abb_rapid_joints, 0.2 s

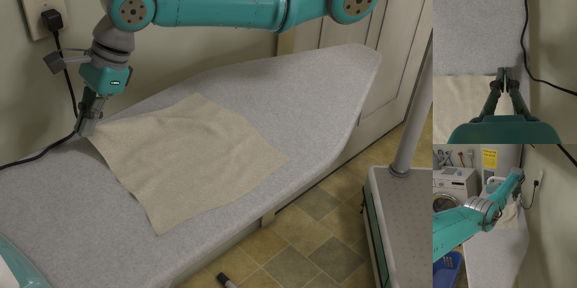R joints -24 66 36 5 -75 -20, 1134 400 946, 38 26 -89, 69 -72 8, 2. Camera 855 1067 1521, 5 -74 -67, -100 -7 0
MoveAbsJ [-24.5,65.8,36.1,4.7,-75.0,-20.3], vmax, fine, tool0;
g_MoveTo 1.6;

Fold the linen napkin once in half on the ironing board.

MoveAbsJ [-28.1,65.4,40.8,-0.3,-80.7,-17.2], vmax, fine, tool0;
g_MoveTo 1.9;
